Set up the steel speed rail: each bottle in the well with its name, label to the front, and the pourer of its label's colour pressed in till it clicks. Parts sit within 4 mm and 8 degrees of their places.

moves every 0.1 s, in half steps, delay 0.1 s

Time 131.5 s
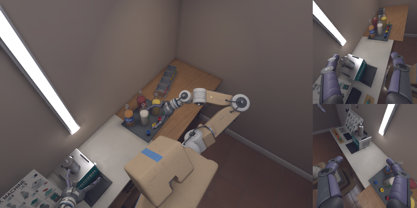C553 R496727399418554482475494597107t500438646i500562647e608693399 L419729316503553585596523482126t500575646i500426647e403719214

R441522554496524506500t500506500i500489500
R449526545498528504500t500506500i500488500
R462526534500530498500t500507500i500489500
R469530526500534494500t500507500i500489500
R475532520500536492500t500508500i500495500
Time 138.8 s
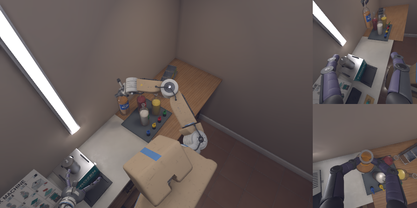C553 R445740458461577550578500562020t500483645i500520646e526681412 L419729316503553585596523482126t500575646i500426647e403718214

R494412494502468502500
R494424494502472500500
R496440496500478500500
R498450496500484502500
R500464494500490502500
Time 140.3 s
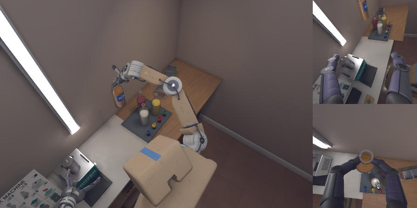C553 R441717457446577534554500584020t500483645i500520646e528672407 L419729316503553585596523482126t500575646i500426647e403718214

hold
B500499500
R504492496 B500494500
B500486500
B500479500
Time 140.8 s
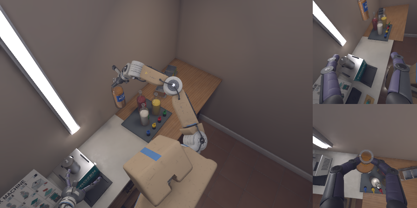C553 R441716458446577534554500584020t500483645i500520646e529672410 L420729317503553585596523482126t500575646i500426647e405718216

B500473500
B500465500
B499458500
B499453499
B500449499
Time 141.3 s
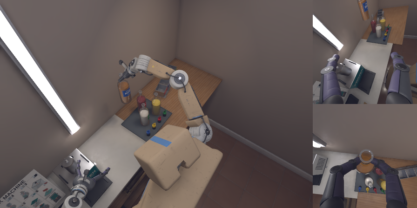C553 R451717471446577534554500584020t500483645i500520646e538672421 L429729330503553585596523482126t500575646i500426647e414718228

B500444500
B499439500
B499434499
B500433499
B500431499
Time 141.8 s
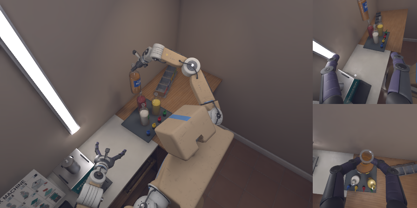C553 R470717495446577534554500584020t500483645i500520646e557672446 L448729355504553585596523482126t500575646i500426647e433718253

B499428499
B499428500
B499429500
R506492496 B499430499
B500432499
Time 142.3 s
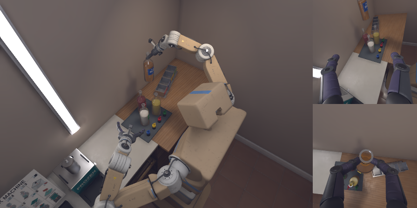C553 R497717529446577534554500584019t500483645i500520646e586672482 L474729389504553584595523481126t500575646i500426647e460718289

B500434500
B499439500
B499440499
B500446499
B500450500
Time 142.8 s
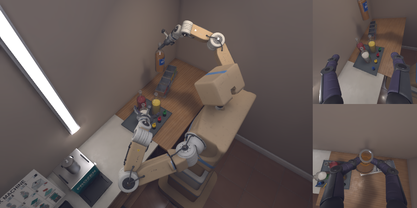C553 R518717557446577535554500584019t500483645i500520646e606672508 L495729416504553584595523481126t500575646i500426647e480718315

B500456500
B499462500
B499469500
B500476500
B500483499
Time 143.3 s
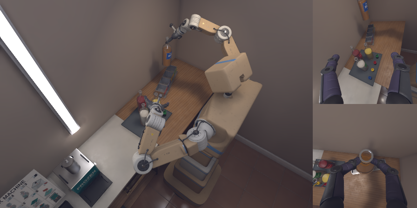C553 R531717574446577535554500584019t500483645i500520646e617672523 L508729433504553584595523481126t500575646i500426647e492718330

B500490500
hold
hold
hold
hold
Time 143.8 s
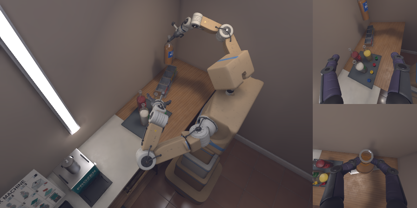C553 R533717576446577535554500584019t500483645i500520646e619672526 L510729435504553584595523481126t500575646i500426647e494718332

hold
R506500498
R504508496500498500500
R502520492500494500500
R500534492500492502500
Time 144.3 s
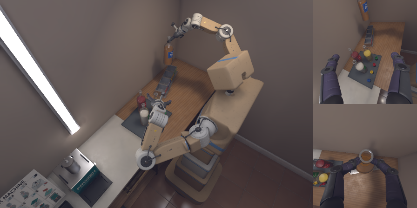C553 R533719576446577534553500585019t500483645i500520646e620674527 L510729436504553584595523481126t500575646i500426647e493718333

R498552494500490502500
R496566494500488502500
R494580494500486502500
R494592492500484502500
R496596492500484500500t500528485i500455471
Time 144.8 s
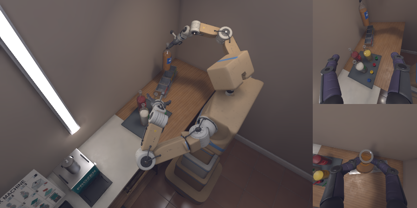C553 R530739575442577528544501590019t500483645i500520646e623685534 L510729435504553584595523481126t500575646i500426647e493718333

R498594494500484500500
R500584496500486502500
R502574496500488502500
R502554496502490502500
R502538494502492500500
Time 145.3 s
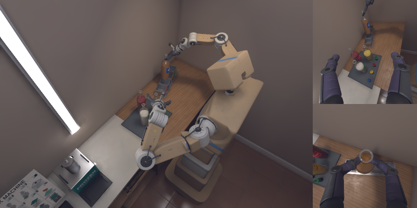C553 R529764574439577520532501595019t500483645i500519646e622698538 L510729436504553584595523481126t500575646i500426647e493718333

R502522494500494500500
R502510494
R502500496
hold
hold
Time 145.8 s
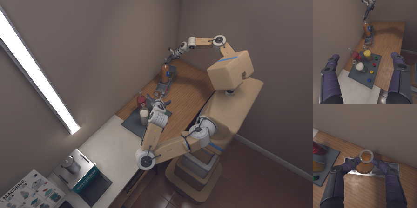C553 R528770574439577518528500596019t500483645i500519646e621701538 L510729435504553584595523481126t500575646i500426647e493718333

hold
hold
hold
R504488498
hold
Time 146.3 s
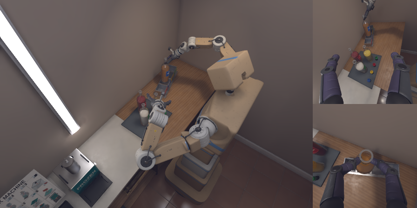C553 R528770574439577518529500596019t500483645i500519646e621700538 L510729435504553584595523481126t500575646i500426647e493718333

hold
hold
R504492496
R506496498
R506506500
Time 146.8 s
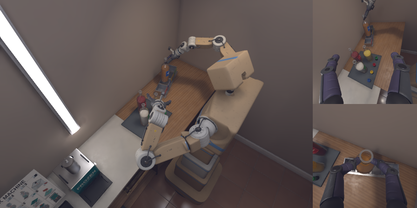C553 R528770574439577518529500596019t500483645i500519646e621701538 L510729435504553584595523481126t500575646i500426647e493718333

R506518500500498502500
R504532496502496502500
R506542496
R504546494502496500500
R504546494
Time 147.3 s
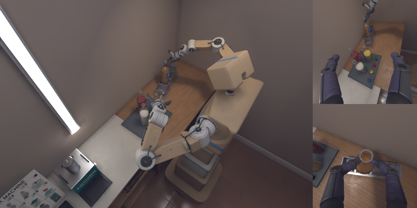C553 R528780575438576517527500596019t500483645i500519646e620707539 L510729435504553584595523481126t500575646i500426647e493718333

R504536494502498502500
R504524494
R504510496
R504500496
hold
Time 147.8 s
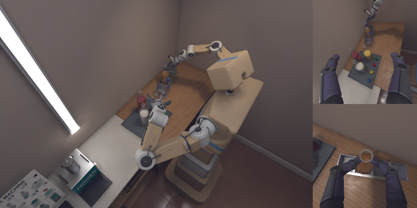C553 R528790574437576517525499597019t500483645i500519646e619712538 L510729435504553584595523481126t500575646i500426647e493718333

R504492496
hold
hold
hold
R502496496t500522490i500464480
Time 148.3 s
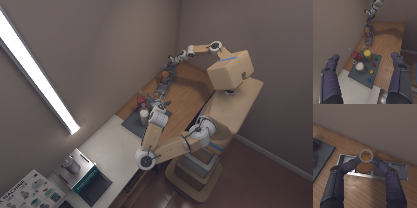C553 R528790574437576517525499597019t500483645i500519646e619712538 L510729435504553584595523481126t500575646i500426647e493718333

R502498496t500508497i500487495
Rt500499500i500501500
Rt500497500i500503500
Rt500496500i500504500
Rt500494500i500504500
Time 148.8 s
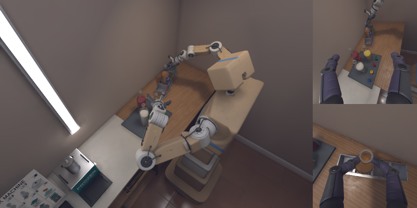C553 R528790574437576517525499597026t500479646i500523647e619713538 L510729435504553585595523481126t500575646i500426647e493718333

Rt500494500
Rt500496500i500501500
R506500498t500499500
R506502500
hold
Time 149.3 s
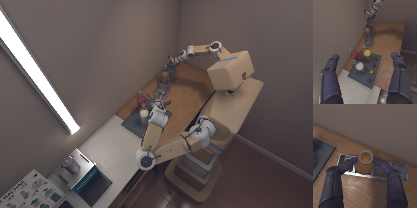C553 R529790574437576517525499597034t500474646i500525647e619713538 L510729435504553585595523481126t500575646i500426647e493718333

R504498498
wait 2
R502488498t500491500i500508500
R504476498500498500500t500487500i500513500
R511464491
R521456481500496498500
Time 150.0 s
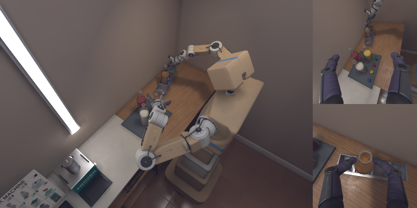C553 R529788574437576517525499597046t500468646i500530647e620712538 L510729435504553585595523481126t500575646i500426647e493718333

R530458464500492500500
R531466446498486500500
R524478424498482502500
R509488409500480504500
R492494400500480506500
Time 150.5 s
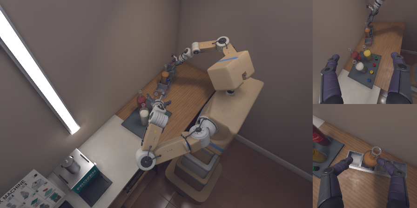C553 R535780560435575510514499599059t500462646i500538647e632704542 L510729435504553585595523481126t500575646i500426647e493718333

R482492395498480508500
R480492395498478506500 L502498498
R479492391498476506500
R482492395498476504500e469494492
R484494393498474502500
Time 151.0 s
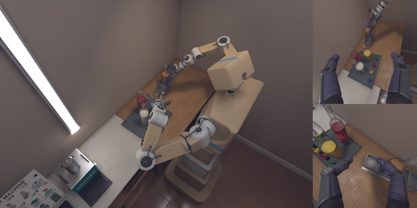C553 R529778531430572496494499600059t500462646i500538647e628704541 L510729435504553585595523481126t500575646i500426647e493718333

R486492395500470500500
R490492394500468500500
R492492404498472500500
R493492418498476498500
R494494440500482498500
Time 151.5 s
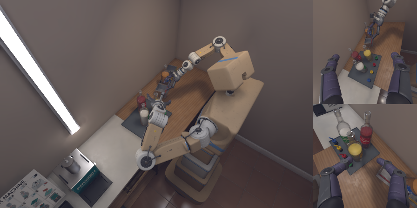C553 R526777504434572478469500595059t500462646i500538647e619702537 L510729435504553585595523481126t500575646i500426647e493718333

R498496466500490500500
R501496484
hold
hold
hold
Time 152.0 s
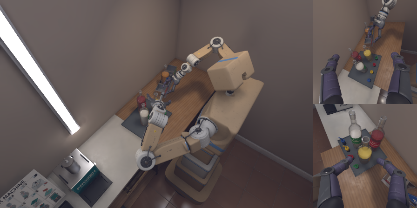C553 R525777497436572474462500593059t500462646i500538647e616702536 L510729435504553585595523481126t500575646i500426647e493718333

hold
hold
R502496502
hold
R502496502
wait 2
R498502498t500505500i500495500
R490508495
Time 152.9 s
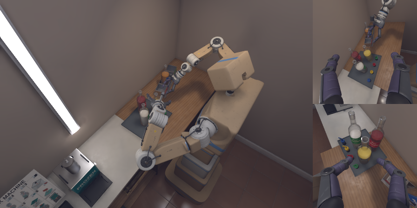C553 R524776498436572474462500593059t500462646i500538647e616702536 L510729435504553585595523481126t500575646i500426647e493718333

R477516487i500495500
R467524482t500505500i500495500
R457532479i500495500
R453536477t500504500i500495500
R455534479t500504500i500495500
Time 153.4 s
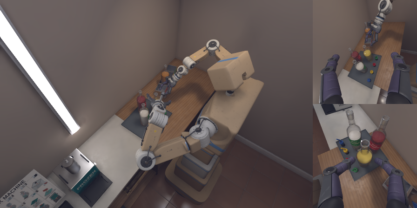C553 R515783494436572474462500593045t500469646i500531647e605708531 L510729435504553585595523481126t500575646i500426647e493718333

R463528482t500504500i500495500
R475520485t500504500i500495500
R487510491t500504500i500495500
R496502498t500504500i500495500
Rt500504500i500495500
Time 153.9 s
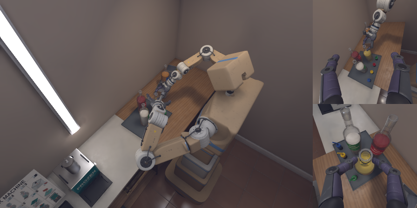C553 R507790490436572474462500593032t500475646i500524647e599713526 L510729435504553585595523481126t500575646i500426647e493718333

Rt500504500i500495500
Rt500504500i500495500
Rt500504500i500499499
Rt500505499i500490497
Rt500516493i500473487
R504494500t500526486i500459476
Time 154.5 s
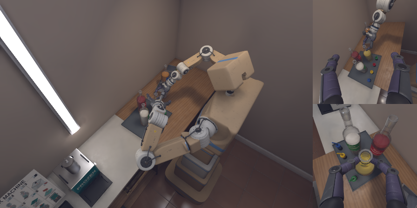C553 R506790490436572474463500593022t500480646i500519647e599713526 L510729435504553585595523481126t500575646i500426647e493718333

R504492498500504500500t500529484i500456472
R504488498500512500500t500529485
R504484498500520502500
R504482498500526502500
R504480496500530502500
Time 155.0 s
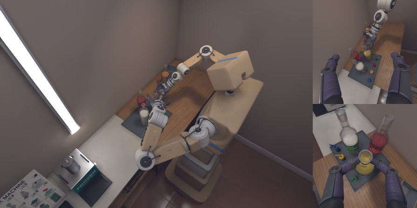C553 R507789490433572483475500597020t500482645i500518646e598712526 L510729435504553585595523481126t500575646i500426647e493718333

R504484496500532500500
R504490496500534500500
R506486496500534502500
R506486496500534502500
R506488496500536500500
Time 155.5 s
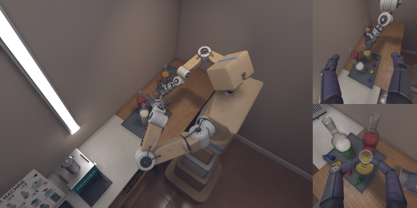C553 R507787489430572504506500600020t500482645i500518646e593712521 L510729435504553585595523481126t500575646i500426647e493718333

R506494496500534500500
R504492496500534500500
R502494496500536500500
R502494498500534500500
R504496496502532500500
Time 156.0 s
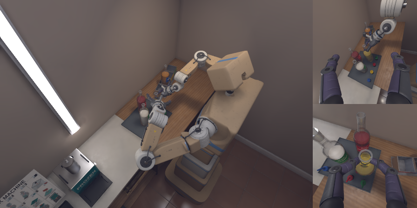C553 R506788489436572526537500593020t500482645i500518646e584714509 L510729435504553585595523481126t500575646i500426647e493718333

R506500496502528502500
R506502498500522502500
R506502500500514500500
R504498500500510500500
hold
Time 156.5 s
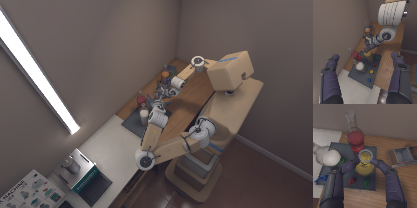C553 R506789489441572537553500585020t500482645i500518646e580717502 L510729435504553585595523481126t500575646i500426647e493718333

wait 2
R504498500t500515494i500476490
Rt500500501i500499500
Rt500498500i500502500
Rt500496500i500504500
hold
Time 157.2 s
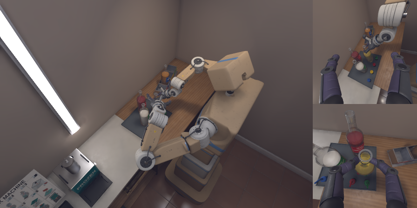C553 R506789488441572537554500584025t500479646i500520647e580717500 L510729435504553585595523481126t500575646i500426647e493718333

Ri500503500
hold
Rt500501499
Rt500502499
hold
Rt500503499
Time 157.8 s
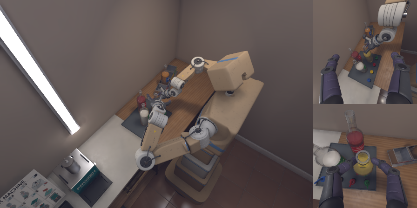C553 R506790489441572537554500584032t500475645i500523646e580717500 L510729435504553585595523481126t500575646i500426647e493718333

hold
Rt500503499
Rt500503499
hold
hold
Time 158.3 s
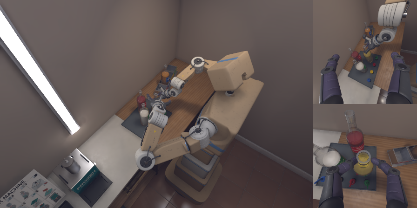C553 R506790489441572537554500584031t500476645i500523646e580717500 L510729435504553585595523481126t500575646i500426647e493718333

R504488502t500496500i500507500
R504478502t500485501i500514500
R506464502500496500500t500483501
R510454503500492500500t500485500
R514460505500484500500t500495500
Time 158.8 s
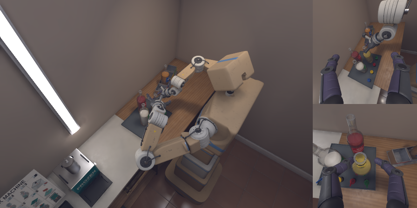C553 R507784489441572536552500585056t500462646i500535647e581713503 L510729435504553585595523481126t500575646i500426647e493718333

R518468507500476500500t500501500i500502500
R523480511500470500500
R527490510500466500500t500503500
R527492510500464500500
R527492512500464500500
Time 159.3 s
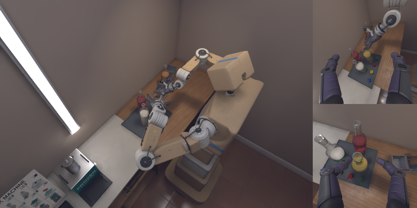C553 R511779491434572520529500596060t500461646i500537646e591709519 L510729435504553585595523481126t500575646i500426647e493718333

R527492512498462500500
R527494510498462500500
R527494510500464500500
R527494512500464500500
R527494512498462500500
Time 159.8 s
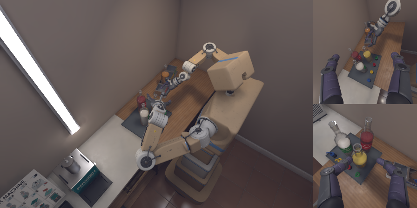C553 R518778493431572497495500600059t500461646i500537646e607709532 L510729435504553585595523481126t500575646i500426647e493719333

R527494512498462500500
R523492511500466500500
R521492509500472502500
R514496505500480502500
R510498503500488500500
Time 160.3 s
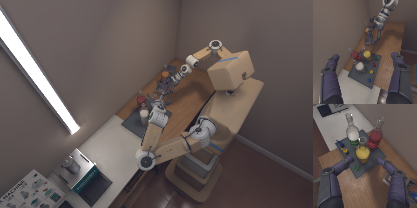C553 R523776495434572478468500595059t500461646i500537646e616709537 L510729435504553585595523481126t500575646i500426647e493719333

hold
R502496500500498500500
hold
hold
R498502496t500505500i500495500e492496496
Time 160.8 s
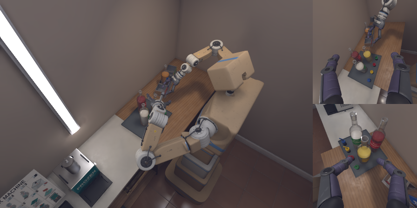C553 R524776496435572474462500592059t500461646i500537646e617709537 L510729435504553585595523481126t500575646i500426647e493718333

R490508493e477498489
R477518487i500495500e467504484
R465524482t500504500i500495500e457516479
R455530479t500504500i500495500e446518469
R450536475t500504500i500495500e442520463
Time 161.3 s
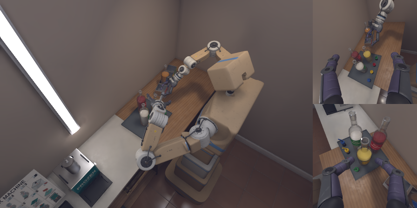C553 R517781493436572474462500592048t500467646i500532647e608711533 L510729435504553585595523481126t500575646i500426647e493718333

R453534477t500504500i500495500e444522461
R459528480t500504500i500495500e454522465
R473520486t500504500i500495500e468518474
R487510491t500504500i500495500e481508483
R496502496t500504500i500495500e489504491
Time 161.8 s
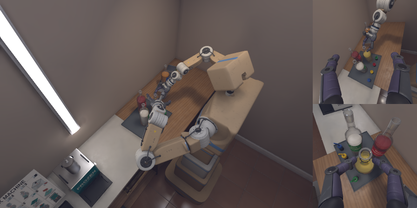C553 R506789487436572474462500592035t500473646i500525647e598715525 L510729435504553585595523481126t500575646i500426647e493718333

R502498500t500504500i500495500
Rt500504500i500495500
Rt500504500i500499500
Rt500504501i500501500
Rt500504501
